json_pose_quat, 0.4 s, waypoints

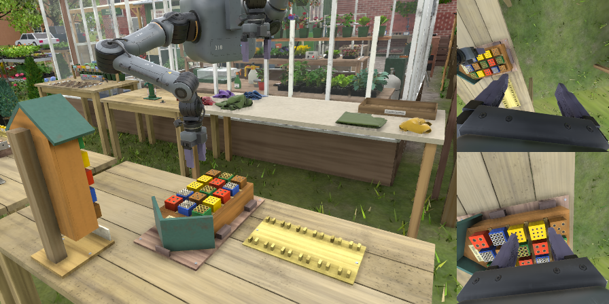R 356 -354 187, 1 0 -100, -42 91 0, 60. L 318 -40 527, 0 0 -100, 0 100 0, 94. Base. Camera 1340 -817 657, -79 48 -38, 54 84 -5
{"right": {"position": [0.356, -0.354, 0.187], "rotation": [0.003, -0.214, 0.977, 0.001], "gripper": 0.060}, "left": {"position": [0.318, -0.040, 0.527], "rotation": [0.000, 0.000, -1.000, 0.000], "gripper": 0.094}, "base": [0.000, 0.000, 0.000]}

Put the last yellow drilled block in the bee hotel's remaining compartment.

{"right": {"position": [0.336, -0.375, 0.243], "rotation": [0.000, -0.213, 0.977, 0.001], "gripper": 0.094}}
